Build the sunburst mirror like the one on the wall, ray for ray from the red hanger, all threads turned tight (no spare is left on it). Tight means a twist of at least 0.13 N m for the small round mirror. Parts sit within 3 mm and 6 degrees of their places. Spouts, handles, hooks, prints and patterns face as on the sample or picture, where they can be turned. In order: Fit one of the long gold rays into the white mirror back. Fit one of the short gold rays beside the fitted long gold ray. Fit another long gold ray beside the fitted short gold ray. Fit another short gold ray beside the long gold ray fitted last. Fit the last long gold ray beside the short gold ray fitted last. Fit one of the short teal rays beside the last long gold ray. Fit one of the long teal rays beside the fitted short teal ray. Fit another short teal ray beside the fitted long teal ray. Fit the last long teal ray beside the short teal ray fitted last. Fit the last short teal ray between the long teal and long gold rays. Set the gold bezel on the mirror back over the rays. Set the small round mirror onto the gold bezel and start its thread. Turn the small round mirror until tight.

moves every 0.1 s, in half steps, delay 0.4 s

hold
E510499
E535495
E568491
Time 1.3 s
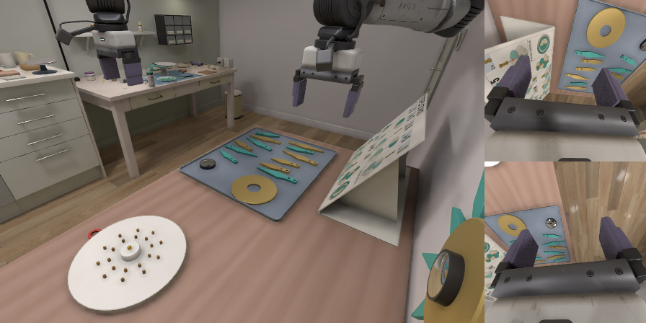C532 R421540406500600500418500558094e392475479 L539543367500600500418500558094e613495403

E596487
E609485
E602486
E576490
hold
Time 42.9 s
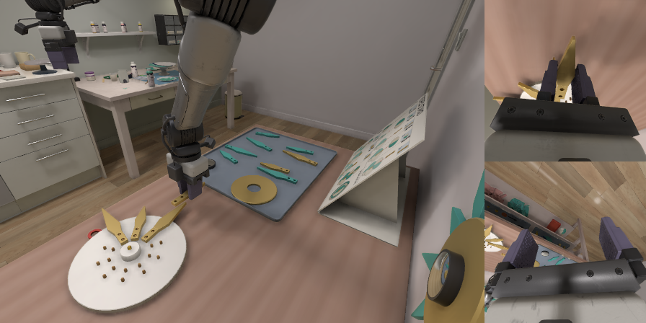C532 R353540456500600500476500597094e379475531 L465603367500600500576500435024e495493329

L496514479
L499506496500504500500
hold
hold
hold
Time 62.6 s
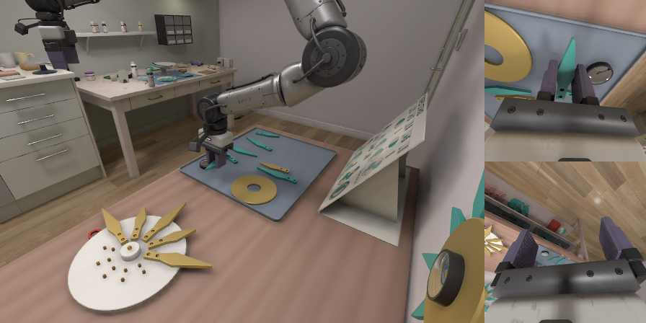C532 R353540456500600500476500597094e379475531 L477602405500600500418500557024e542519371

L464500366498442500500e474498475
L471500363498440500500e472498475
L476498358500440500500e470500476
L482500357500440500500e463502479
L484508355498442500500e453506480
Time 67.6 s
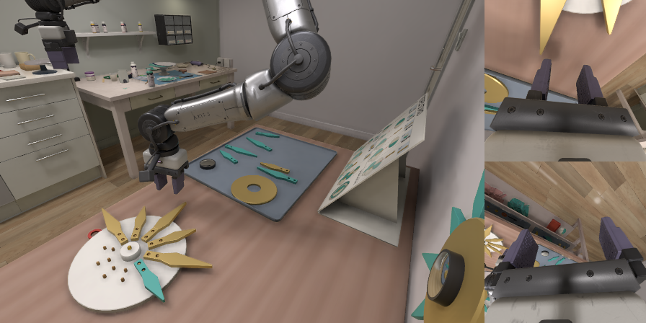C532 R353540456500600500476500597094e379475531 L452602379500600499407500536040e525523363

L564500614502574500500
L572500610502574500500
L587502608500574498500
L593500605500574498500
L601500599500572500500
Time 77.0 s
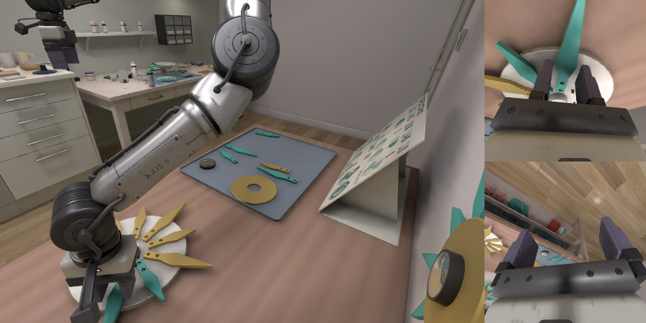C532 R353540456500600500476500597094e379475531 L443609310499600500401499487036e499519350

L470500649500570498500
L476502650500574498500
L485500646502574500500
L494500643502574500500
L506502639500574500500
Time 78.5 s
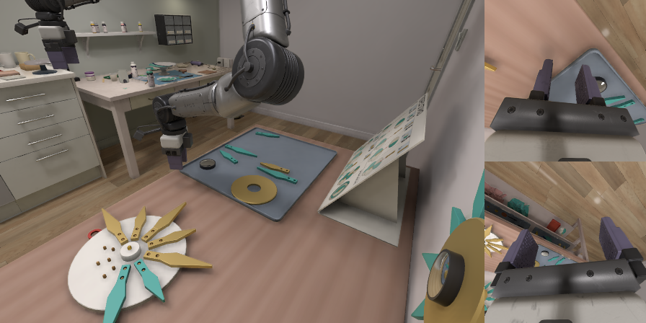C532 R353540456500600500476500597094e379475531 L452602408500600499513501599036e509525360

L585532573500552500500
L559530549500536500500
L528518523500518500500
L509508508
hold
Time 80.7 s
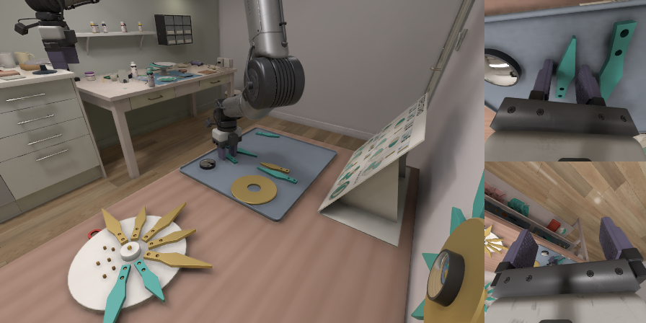C532 R353540456500600500476500597094e379475531 L485615441500600500579500561036e514532374

hold
L500494500
L500486500
L498468498
L493452493500496500500
L475452478500486500500
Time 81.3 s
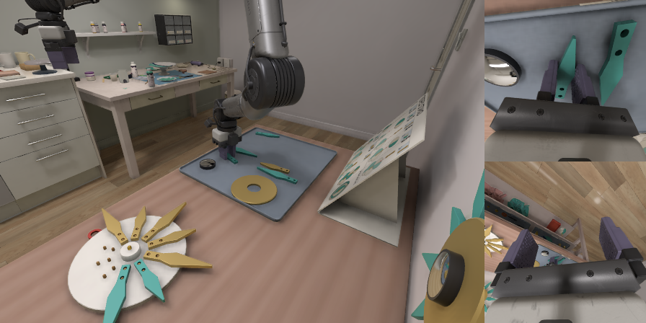C532 R353540456500600500476500597094e379475531 L485615441500600500579501561024e514532374

L453460457500476500500
L428476433500466500500
L413490416500456500500
L404498406500450500500
L405500402500448500500
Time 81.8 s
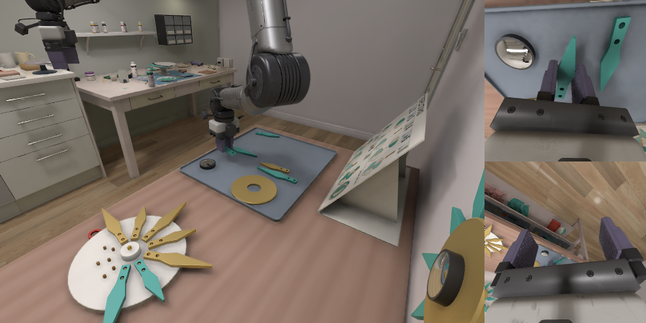C532 R353540456500600500476500597094e379475531 L482605438500600500575500566024e515529370

L412500400500448500500e476482465
L418500397500448500500e475482467
L425500394500448502500
L434500391500448502500
L440500386500448500500
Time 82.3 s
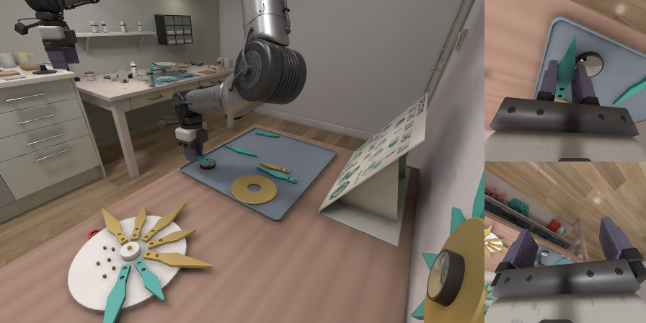C532 R353540456500600500476500597094e379475531 L457602414500600500539500592024e510525360

L447500383500448500500
L455500383498448500500
L464500378498448500500
L471500373500450500500
L478500370500450500500
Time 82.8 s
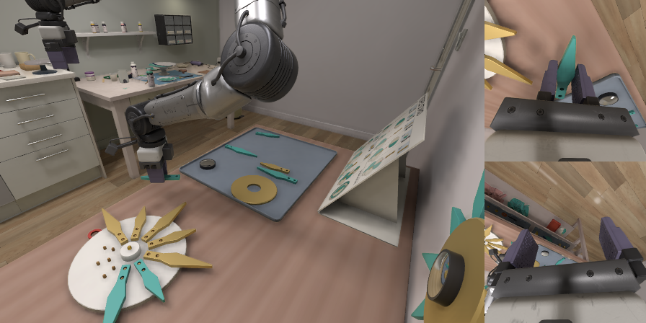C532 R353540456500600500476500597094e379475531 L438602383500600501490499599024e505520352

L486500368498448500500
L490500368498448502500
L494508367500448502500
L498516372500452500500
L498524394498460500500
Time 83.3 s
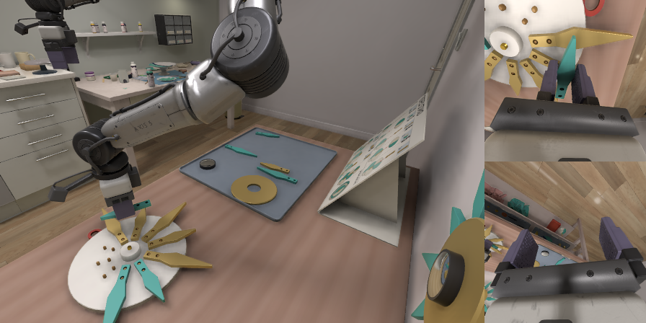C532 R353540456500600500476500597094e379475531 L430602349500600500444500583024e501516347

L499528421498470500500
L501524458498484500500
L501514484498494500500
hold
hold
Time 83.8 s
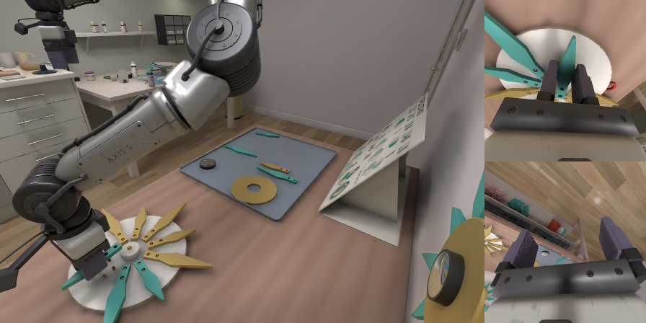C532 R353540456500600500476500597094e379475531 L429606316500600500414499551024e492515346

hold
hold
L500502498
L500504498500502500500
L498508498
L500512500
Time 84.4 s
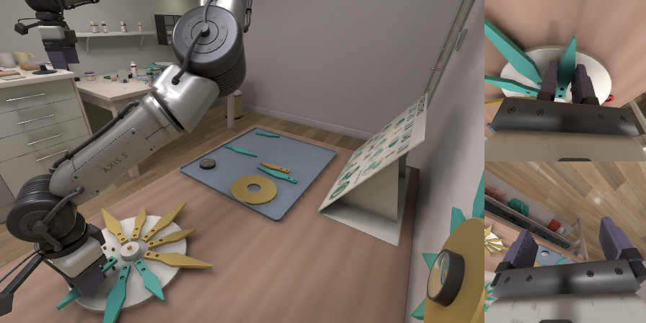C532 R353540456500600500476500597094e379475531 L429609312500600500411500546024e486516348

L500514502
L500514502
L500510500
hold
L500502500
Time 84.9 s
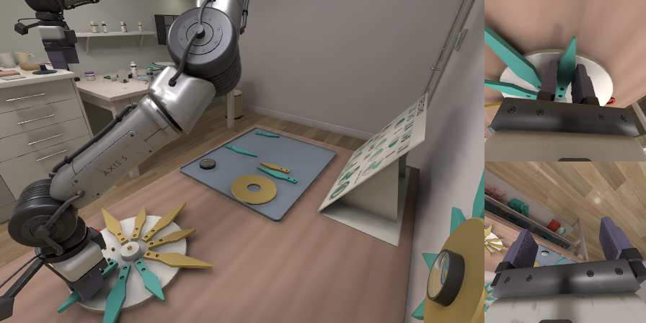C532 R353540456500600500476500597094e379475531 L429611312500600500412500547024e484516349

hold
hold
hold
L500500500500500500510
L500500500500500500508
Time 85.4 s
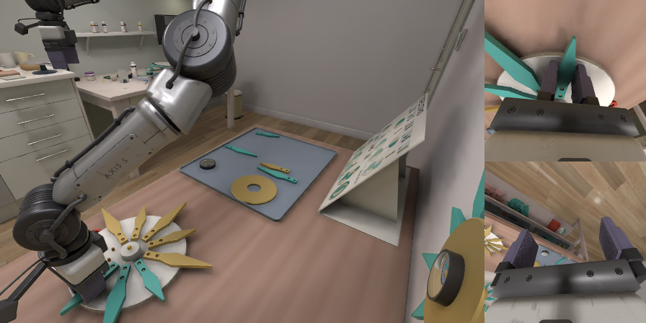C532 R353540456500600500476500597094e379475531 L429613312500600500412500547024e482517350

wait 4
L500496500
L500490500
L500478500
L500460502500504500500
L497454520500516500500e544480471
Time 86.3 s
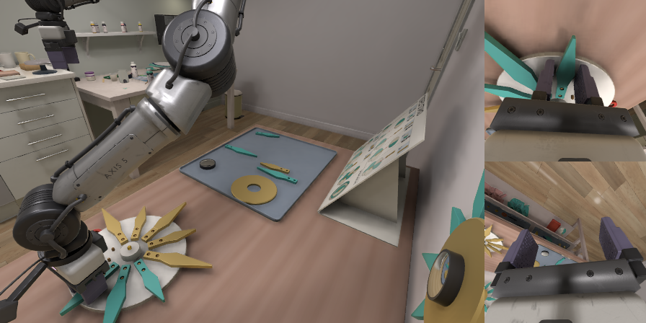C532 R353540456500600500476500597094e379475531 L429613312500600500412500547032e482517350

L494462548502536500500
L490478580502558500508
L488492605500578498500
L488500620500590498500
L489502624500594500500
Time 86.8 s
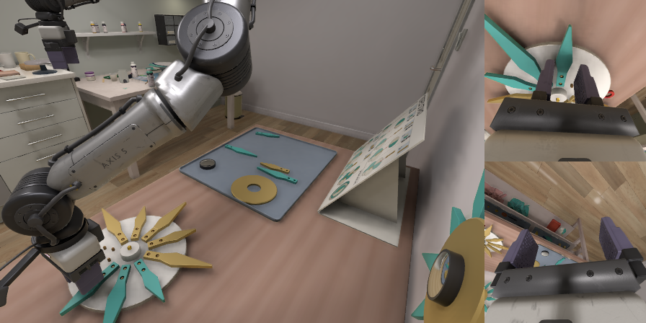C532 R353540456500600500476500597094e379475531 L429605313500600499414500552032e490514345

L493502623502596500500
L496500619502596500500
L500500616500594500500
L507500615500594500500
L513500616500596500500
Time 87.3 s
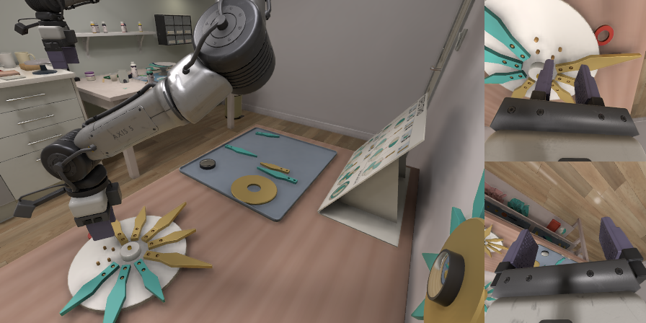C532 R353540456500600500476500597094e379475531 L426602342500600499471501596038e496514345

L517500611500596500500
L524500606500594498500
L531500603500594498500
L540500600502596500500
L548500596502594500500
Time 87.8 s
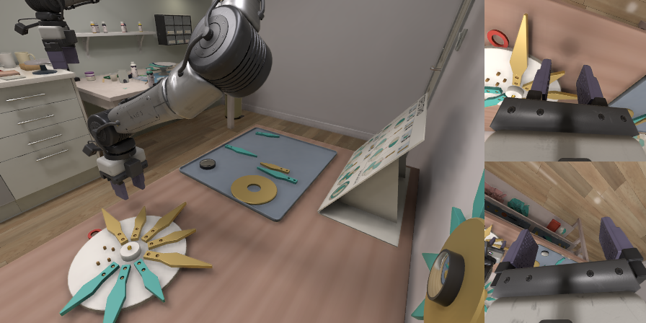C532 R353540456500600500476500597094e379475531 L427602374499600499559501581040e493516347

L555500593500594498500
L559502591500596498500
L566500587500596500500
L575500584500594500500
L581500581500594500500
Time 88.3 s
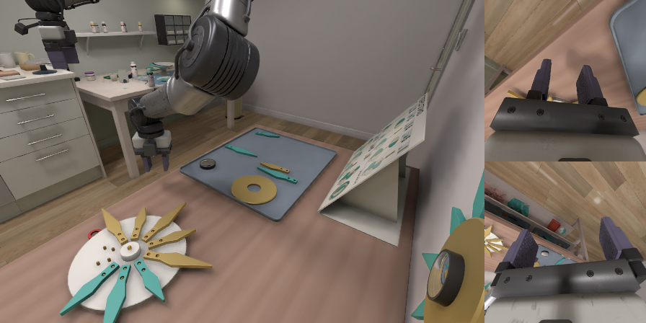C532 R353540456500600500476500597094e379475531 L437602402499600500600501503040e488519351

L586500580500594500500
L592502577500594498500e474518536
L597502575500596498500
L597506572500594500500
L602516570500592500500
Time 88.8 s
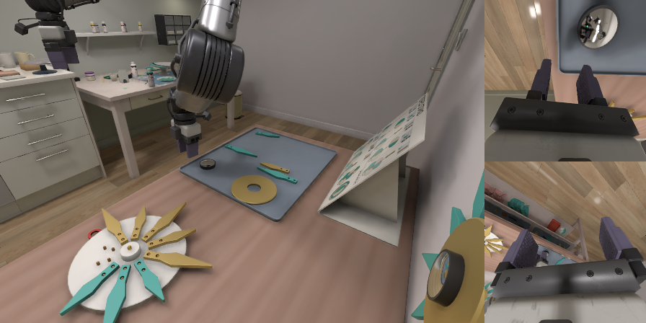C532 R353540456500600500476500597094e379475531 L456602426500600500563500423040e483523357

L591526562500582498500
L571532549500566498500
L548528531500544500500
L526516515500522500500
L509506506500508498500
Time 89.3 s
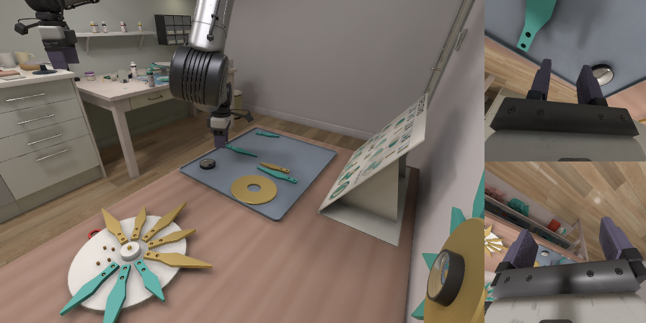C532 R353540456500600500476500597094e379475531 L483604446499600500479499402040e477529370

hold
hold
L500500500
hold
L500502500
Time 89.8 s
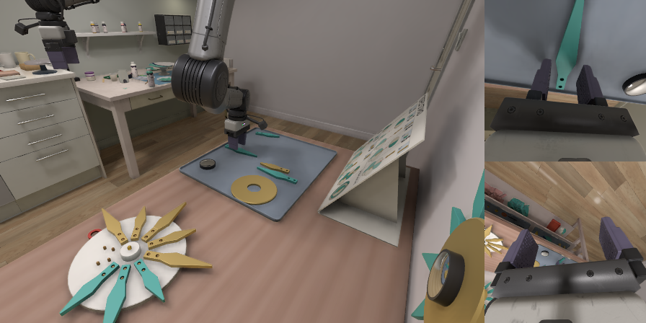C532 R353540456500600500476500597094e379475531 L494610454500600500444499417040e476533381

L502506500
L502512500
L502518500
L500518498
L500514500
L500508500
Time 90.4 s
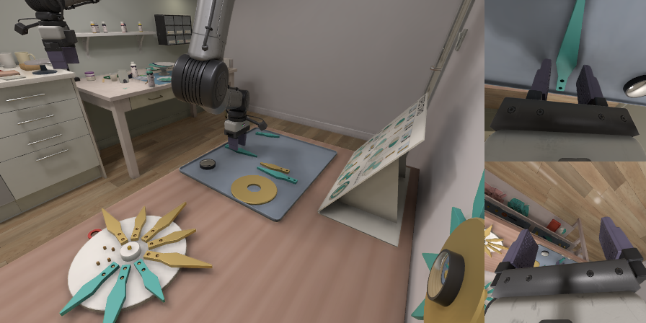C532 R353540456500600500476500597094e379475531 L494611454500600500445500417040e476533381

hold
hold
L498500500500500500460
hold
hold
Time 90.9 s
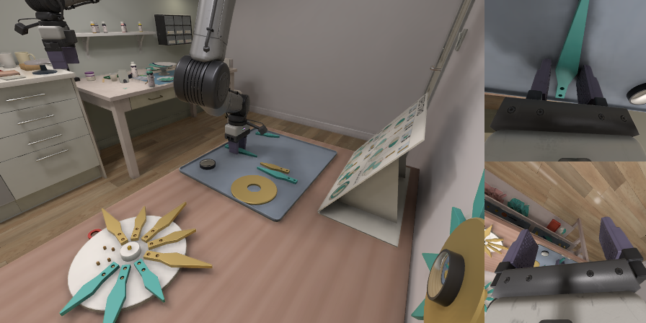C532 R353540456500600500476500597094e379475531 L494615454500600500445500417040e476534382

hold
hold
hold
hold
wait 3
L500494500
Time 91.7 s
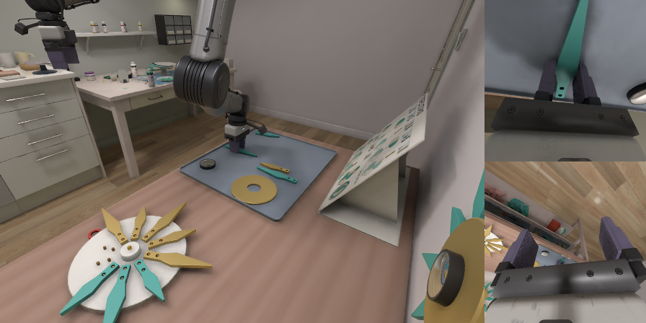C532 R353540456500600500476500597094e379475531 L494615454500600500445500417028e476534382

L500484500
L496466497500498500500
L489450492500492500500
L465452480500472500500
L437462465500450500500
L406478447500428500500
L385494436500412500500
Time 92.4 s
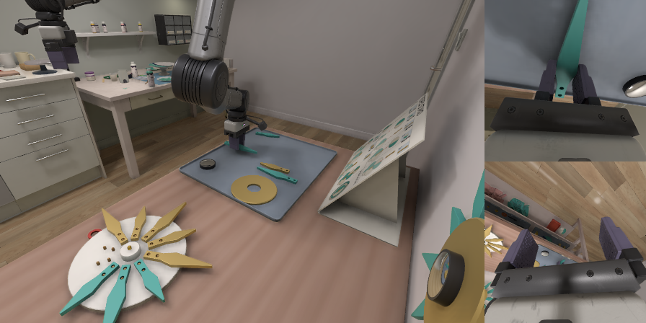C532 R353540456500600500476500597094e379475531 L494609454500600500446500416027e476533381

L380500429500404502500
L385500425500404502500
L392500422500404500500
L395500417500402500500
L403500414500402500500
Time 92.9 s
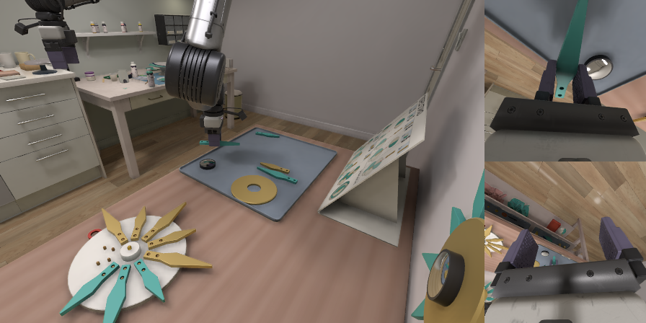C532 R353540456500600500476500597094e379475531 L471602441500600500505500400027e476527366

L412500410500404500500
L421500405498404502500
L428500400498402500500
L439502394500402500500
L446500389500404502500
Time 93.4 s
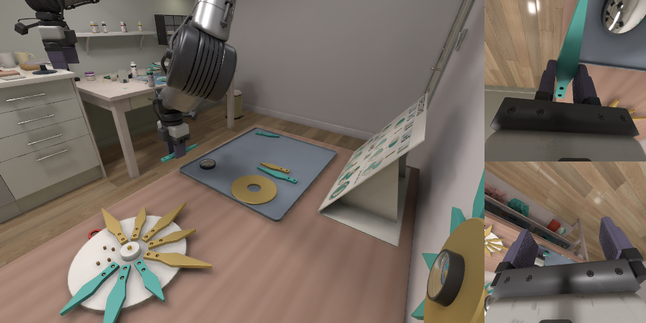C532 R353540456500600500476500597094e379475531 L442602418500600501583500445027e480521356

L459500383498404500500
L466500380500404500500
L473500374500402502500
L482500371498402500500
L489500366498404500500
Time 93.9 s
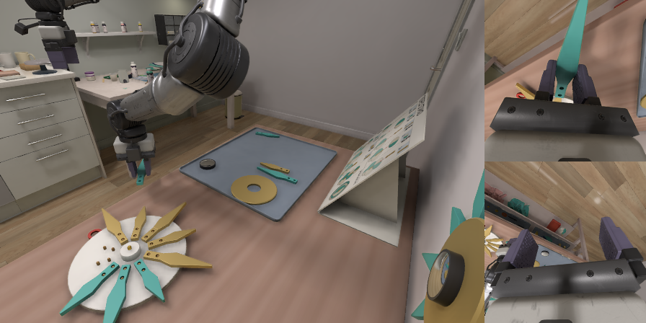C532 R353540456500600500476500597094e379475531 L425602390500600500594500534027e485518350

L493500365500404500500
L497508362500404500500
L501516364498408502500
L503524387498422502500
L504530416500442500500
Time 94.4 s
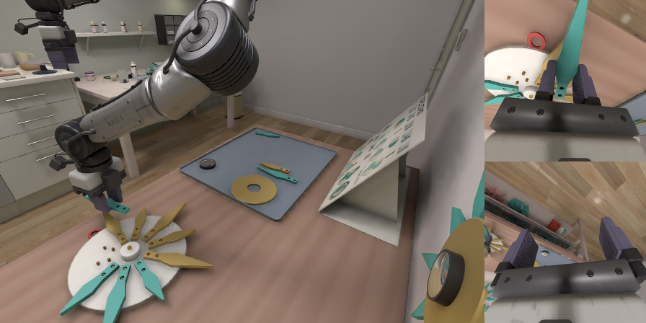C532 R353540456500600500476500597094e379475531 L419602354500600500529500596027e489515346

L500524451500466500500
L497514481498486500500
L499506496
hold
hold
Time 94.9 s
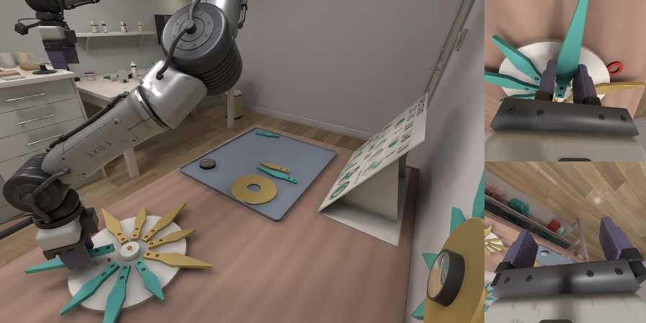C532 R353540456500600500476500597094e379475531 L420608324500600501458499591027e484515348

L500502500
L500504500
L500508502
L500512500
L500514500
L500512500
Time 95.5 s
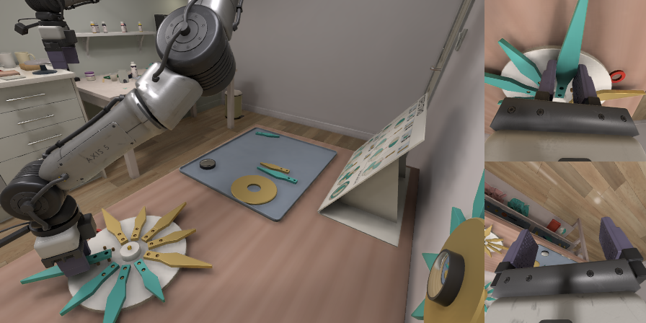C532 R353540456500600500476500597094e379475531 L419609322500600500455500589027e481516349

L500510500
hold
L498502500
hold
hold
